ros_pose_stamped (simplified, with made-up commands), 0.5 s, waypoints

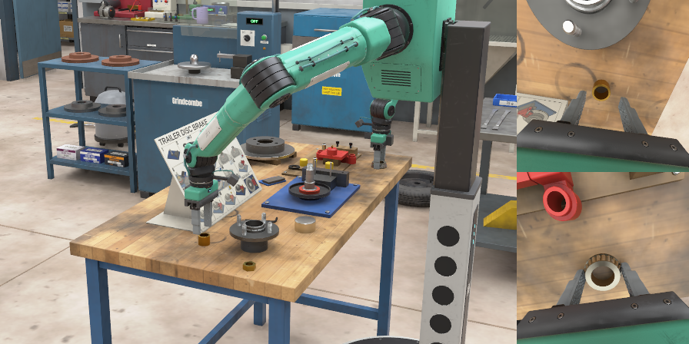R 225 -445 8, 0 0 -100, -2 -100 0, 59. L 485 472 51, 0 0 -100, 1 100 0, 54. Base. Camera -407 2125 806, 38 -87 -30, -92 -40 0
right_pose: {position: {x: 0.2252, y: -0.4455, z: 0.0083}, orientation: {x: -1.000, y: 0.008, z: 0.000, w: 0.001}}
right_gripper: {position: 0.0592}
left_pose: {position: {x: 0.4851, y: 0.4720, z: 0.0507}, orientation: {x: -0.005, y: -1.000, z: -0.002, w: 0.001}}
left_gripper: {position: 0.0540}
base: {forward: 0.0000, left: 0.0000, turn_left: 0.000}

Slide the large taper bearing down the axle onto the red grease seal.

right_pose: {position: {x: 0.2352, y: -0.4053, z: 0.0495}, orientation: {x: -1.000, y: 0.008, z: 0.000, w: 0.001}}
right_gripper: {position: 0.0493}
left_pose: {position: {x: 0.4851, y: 0.4717, z: 0.0509}, orientation: {x: -0.005, y: -1.000, z: -0.002, w: 0.001}}
base: {forward: 0.0001, left: 0.0001, turn_left: 0.000}
